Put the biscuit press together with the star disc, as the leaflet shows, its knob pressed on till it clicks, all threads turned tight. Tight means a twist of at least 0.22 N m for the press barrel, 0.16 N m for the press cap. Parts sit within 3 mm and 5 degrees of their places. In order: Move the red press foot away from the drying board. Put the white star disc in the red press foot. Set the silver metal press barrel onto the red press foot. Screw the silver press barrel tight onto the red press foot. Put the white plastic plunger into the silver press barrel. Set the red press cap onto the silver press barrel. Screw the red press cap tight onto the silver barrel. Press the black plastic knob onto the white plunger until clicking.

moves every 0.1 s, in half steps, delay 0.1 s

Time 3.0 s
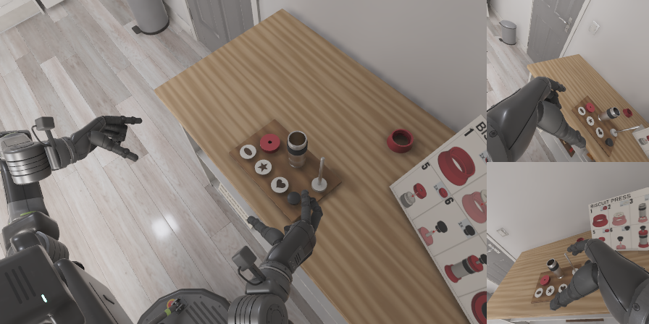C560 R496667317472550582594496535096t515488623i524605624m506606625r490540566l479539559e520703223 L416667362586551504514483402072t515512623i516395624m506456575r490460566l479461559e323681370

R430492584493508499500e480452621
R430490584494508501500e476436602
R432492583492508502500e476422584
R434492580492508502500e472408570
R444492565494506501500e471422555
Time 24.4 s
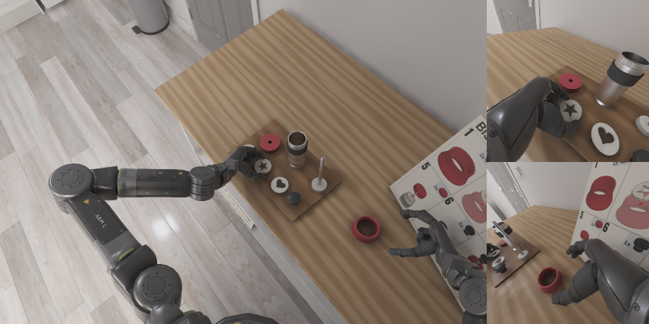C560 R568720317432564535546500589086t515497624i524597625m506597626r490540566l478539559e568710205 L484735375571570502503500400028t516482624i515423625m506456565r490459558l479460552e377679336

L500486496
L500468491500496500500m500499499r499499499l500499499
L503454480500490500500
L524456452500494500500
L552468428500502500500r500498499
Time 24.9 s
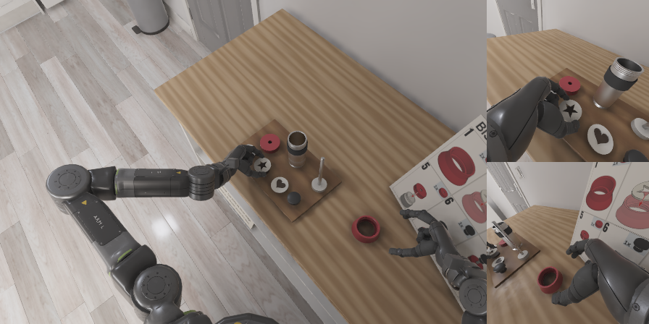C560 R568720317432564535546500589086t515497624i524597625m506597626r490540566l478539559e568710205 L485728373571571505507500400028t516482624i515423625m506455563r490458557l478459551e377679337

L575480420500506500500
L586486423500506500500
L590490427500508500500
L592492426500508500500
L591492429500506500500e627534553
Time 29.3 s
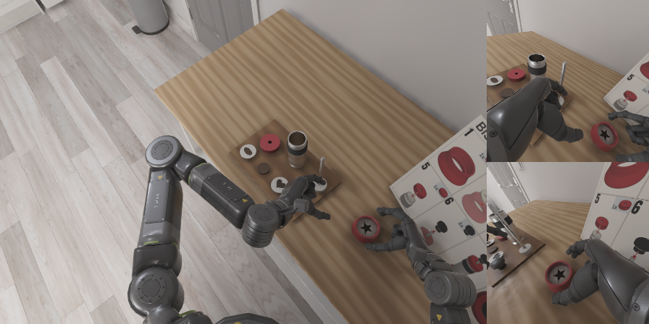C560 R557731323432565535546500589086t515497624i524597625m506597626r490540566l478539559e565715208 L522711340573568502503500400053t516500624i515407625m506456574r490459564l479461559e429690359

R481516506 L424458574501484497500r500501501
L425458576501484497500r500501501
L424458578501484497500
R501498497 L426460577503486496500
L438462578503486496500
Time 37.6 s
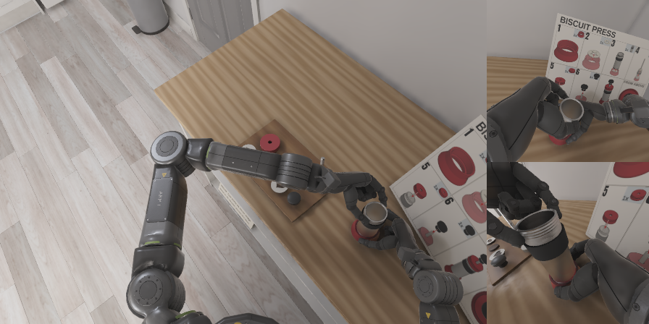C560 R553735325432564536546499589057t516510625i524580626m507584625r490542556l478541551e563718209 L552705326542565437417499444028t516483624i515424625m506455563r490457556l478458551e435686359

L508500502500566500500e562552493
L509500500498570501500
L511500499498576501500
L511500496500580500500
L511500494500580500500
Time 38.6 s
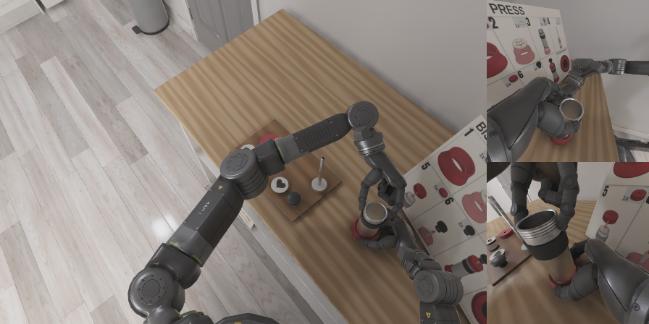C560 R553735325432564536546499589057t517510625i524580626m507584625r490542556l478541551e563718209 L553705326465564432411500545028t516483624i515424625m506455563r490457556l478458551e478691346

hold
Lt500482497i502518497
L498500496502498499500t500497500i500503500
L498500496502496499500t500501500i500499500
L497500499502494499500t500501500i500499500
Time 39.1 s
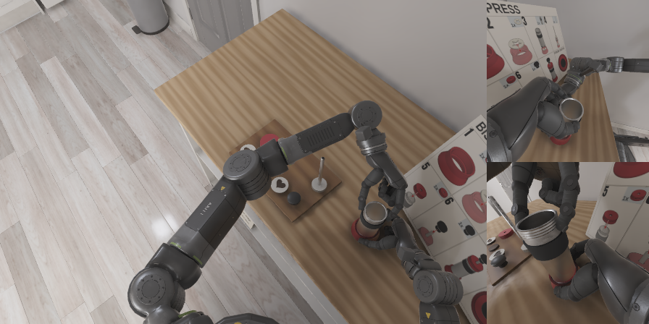C560 R553735325432564536546499589057t516510625i524580626m507584625r490542556l478541551e563718209 L553705326465565433411500546030t515484624i515423626m506455563r490457556l478458551e478690346

L496498500504484500500t500502500i500499500
L495496498508470498500t500502500i500498500e440506533
L490496499511452496500t500506500i500494500m500501503r500502502l500501502
L487496498516436496500t500504500m500501506r500501504l501502503
L487494498519424497500i501498500r500502507l501502505e382486542
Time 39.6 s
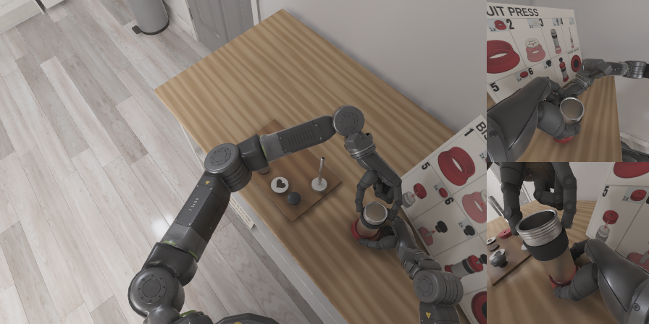C560 R553735325432564536546499589057t516510625i524580626m507584625r490542556l478541551e563718209 L552705326483570431402499522037t515489624i515418626m506456564r490458557l478459552e466692352

L488494495520420498500m500500506l500501503e394468531
L491494491519422501500t500499500i500501500m500500506r500500504l500500502
L491494489518422504500m500500505r500500502l500500502
L492494486517424506500r500500502
L493496488517420511500r500500502e520470496
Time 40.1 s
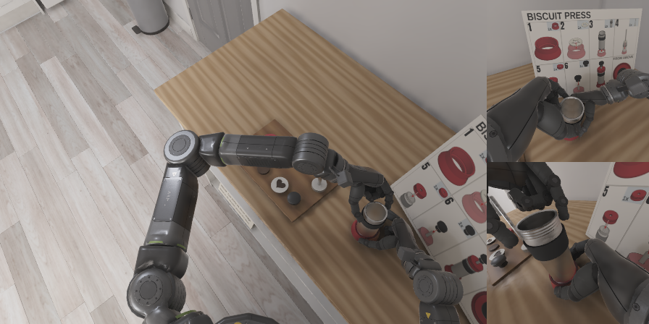C560 R553735325432564536546499589057t516510625i524580626m507584625r490542556l478541551e563718209 L551705326528582451414499449037t515489624i515417626m506456574r490459564l478461557e442683359

L497494490515416515500r500500502l501500502e556472490
Rt500530494m499485498r500501499 L501494490513412516500r500501501e589462479
L501496490512408518500r500501501
L501494490512408521500
L501496490506408524500e623444437
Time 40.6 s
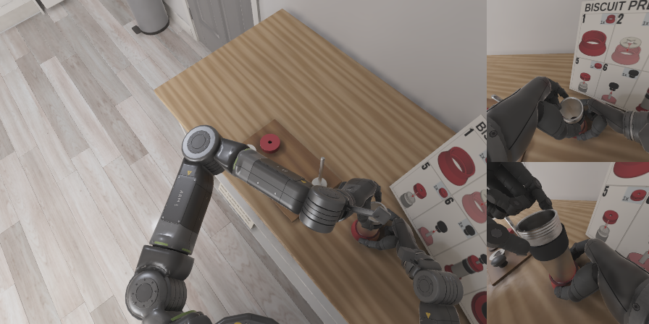C560 R553735325432564536546499589057t516510624i524580626m507584625r490543556l478541551e563718209 L551705325541590485466499406037t515489624i515417626m506456574r490460566l479461559e457675355

L503496489503410526500e611420423
Re499502503 L504496491498408526500e598410412
L503496494496412525500e579422411
L503494496494420522500e565436414
L503494496494440515500e545456432
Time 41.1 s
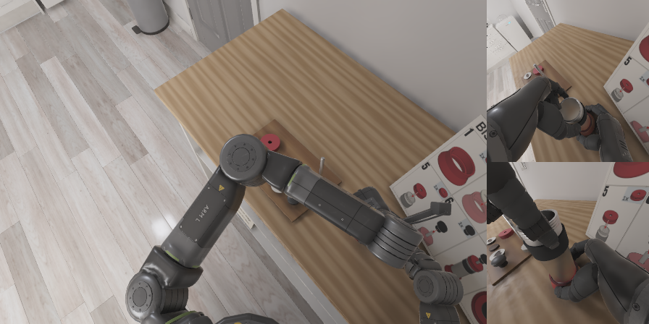C560 R553735325432564536546499589057t516510624i524580626m507584625r490543556l478541551e563718209 L552705325522597510543500410037t515489624i515417626m506456574r490460566l479461559e483657337

L501496497496460509500e528476455
L499496498497480504500
hold
hold
hold
hold
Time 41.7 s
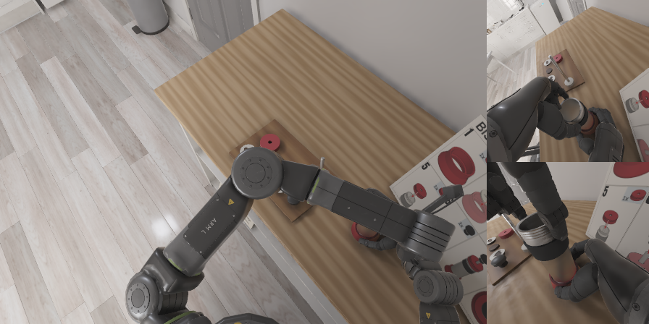C560 R553735325432564536546499589057t515510624i524580626m507584625r490543556l478541551e563718209 L552704324514598512564500423037t515489624i515417626m506456574r490460566l479461559e489651327

hold
L497500499
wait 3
Lt500497500i500503500e500494496
L498498501500502500500t500496500i500504500
Lt500496500i500504500e496486493
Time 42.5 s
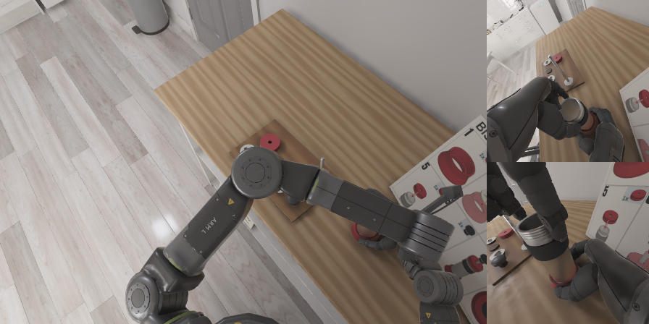C560 R553735325432564536546499589057t515510624i524580626m507584625r490543556l478541551e563718209 L552705325514598512564500423035t515488624i515419626m506456574r490460566l479461559e489650327

L499498498500504500500t499496500i500505500
Rt502530495 Lt500501500i500505500e497484490
L497498499500504500500i500506500
L497496499500504500500t500495499i501505499e496486493
L497498499500506500500t501485498i502514497m500500498r500500497l500500498e495488496
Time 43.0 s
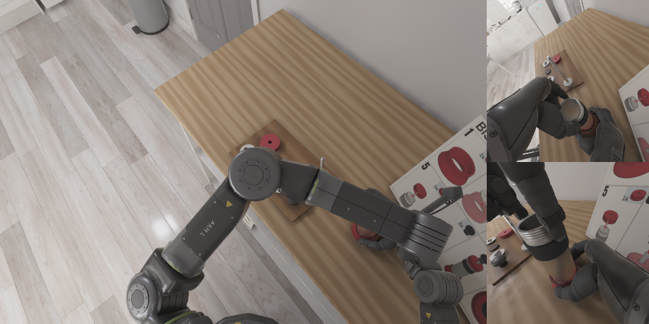C560 R554735325432564536546499589057t516510624i524580626m507584625r490543556l478541551e563718209 L552705325514598511562500421032t515487625i515423626m506456574r490460566l479461559e488647325

L499498498500516500500t501477496i502521495m500500497e489488501
L498498501500530500500t501477496i503523495m500500497r500500497l501500497
L496498502500552500500t501476495i503524494m500500497r500500497
L496496502499570498500m500500497r500500497l501499498
L496498502499582498500m500500497r500500497l500500498e437490548
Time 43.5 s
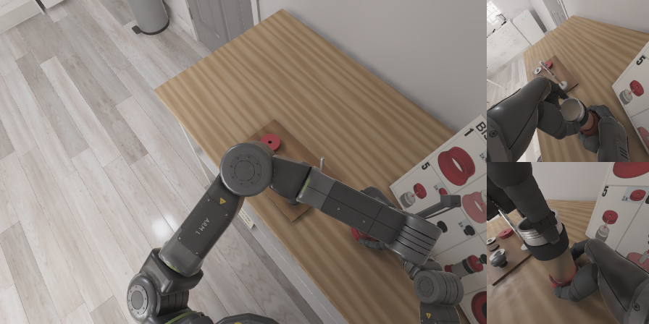C560 R554735325432564536546499589057t516510624i524580626m507584625r490543556l478541551e563718209 L552705325516598507537500407029t516485624i515425625m506456570r490460562l479461556e481644330

L497498504500588500500m500500497r500500497l500500498e433510560
L499496503500590500500
L499498503500590500500m500500497r500499497l500499498
L499498503499590498500e425530555
L499498503499592498500
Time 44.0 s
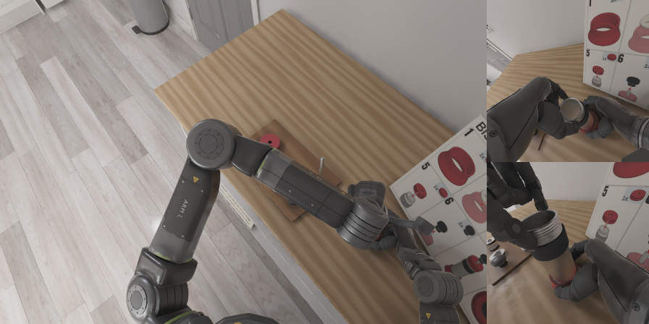C560 R554735325432564536546499589057t516510624i524580626m507584625r490543556l478541551e563718209 L552705325516598494468500405029t516484624i515425625m506456566r490460559l479460553e467647342

L499498503499592498500m500499498r500499499l500499498e435538543
L501498502500592500500
L500498500498590501500
L502498499497588499500r500499499
L503498501497588499500
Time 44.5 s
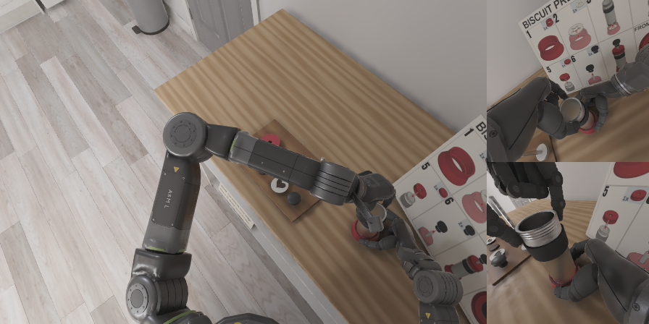C560 R553735325432564536546499589057t516509624i524579626m507584625r490543556l478541551e563718209 L552705325507599484410500457029t516484624i515425625m506455563r490459557l478459551e452657352

L503498501497588499500
L502498499498590501500e533542502
L503498496498590501500
L504498495498592501500
L503498496498592501500
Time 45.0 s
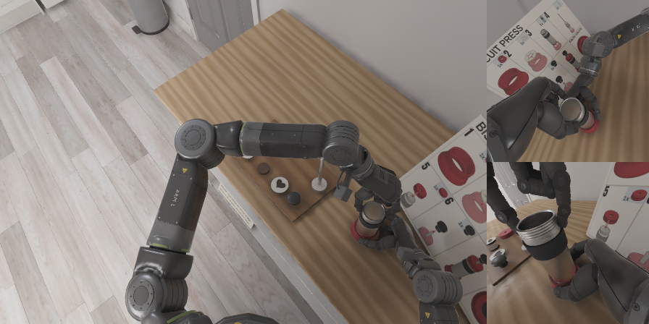C560 R553735325432564536546499589057t517509624i524580626m507584625r490543556l478541551e563718209 L552705326494598484406500534029t516484624i515425625m506455563r490458556l478459551e457668354

L502498495498592501500e591514461
L502498495500592500500
L502498495502588499500
L499500494500584500500e595496432
L499498494501566502500
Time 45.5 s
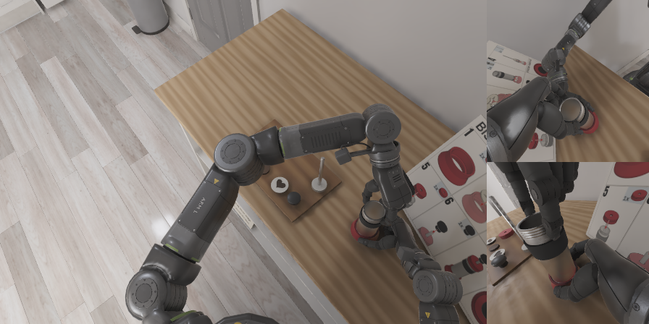C560 R553735325432564536546499589057t517510624i524580626m507584625r490543556l478541551e563718209 L553705326484598492458501591029t516484624i515425625m506455563r490458556l478459551e479673345

L498498496503544501500
L496498497503524501500
Rt499530495
L497498499t499477496r499499500
hold
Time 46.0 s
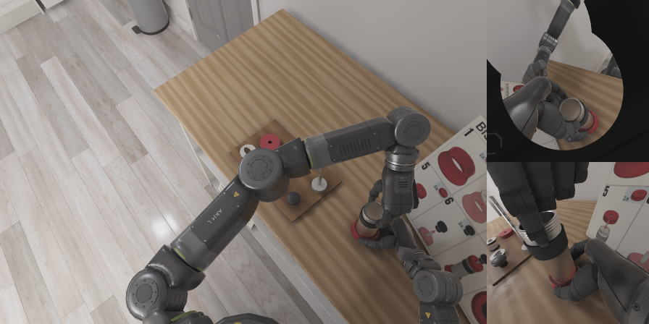C560 R553735325432564536546499589057t517510624i524580626m507584625r490543556l478541551e563718209 L553705325482598498493501600029t516484624i515425625m506455563r490458556l478459551e490671335

hold
Lt501487498i502513498
L499498498500498500500t501499500i500501500
L499498498500496500500t501501500i500499500r501500500
L497498499500492500500t501502500i500499500
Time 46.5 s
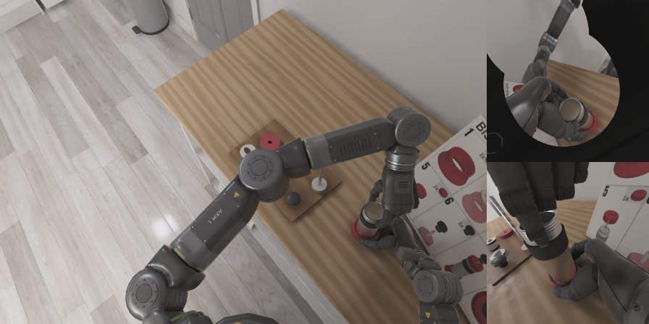C560 R553735325432564536546499589057t517510624i524580626m507584625r490543556l478541551e563718209 L553705325482598498492501600030t514484624i515424625m506455563r490457556l478459551e490671335

L497498499500484500500t501502500i500499500
L498498501500470500500t501503500i500499500
L496498502500448500500t500504500i500496500m500501504r499501502l500501501e444498547
L496498502502428499500i500496500m500500506r500504504l501502505
L495498503500416500500i501496500m500500506r500502506l500501504
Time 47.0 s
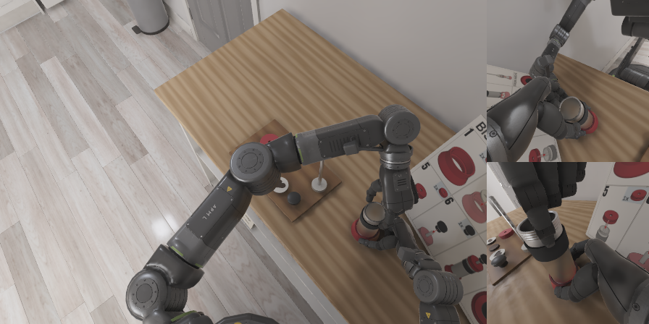C560 R553735325432564536546499589057t516510624i524580626m507584625r490543556l478541551e563718209 L553705325482598494470500595035t515488624i515419625m506456564r490457557l478459551e483672341

L496496500499412498500i500499500m500500506r500501504l501501506e407492551
L496496500499410498500m500501505r500500502
L496496497501408497500t500499500i500501500m500501504r500500502l501501504
L496498497500408500500r500500502l500500502e430464518
L496496497500410500500m500500501r500500502
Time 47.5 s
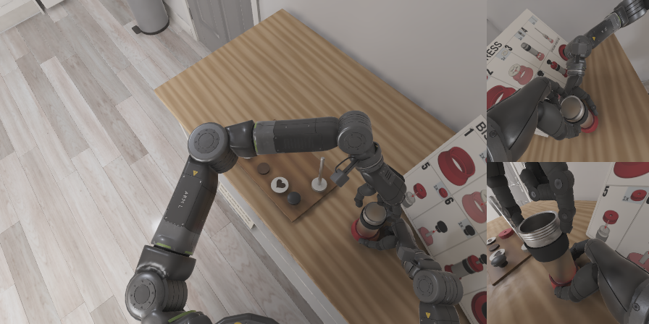C560 R553735325432564536546499589057t516510624i524579626m507584625r490543556l478541551e563718209 L552705326491598484412500547038t515490624i515417625m506457573r490460563l479461558e460668353

L496496497500410500500r500500502
L495498496499412498500
L497498495500414500500e494442481
L497498495500412500500r500500501
L497496495500410500500
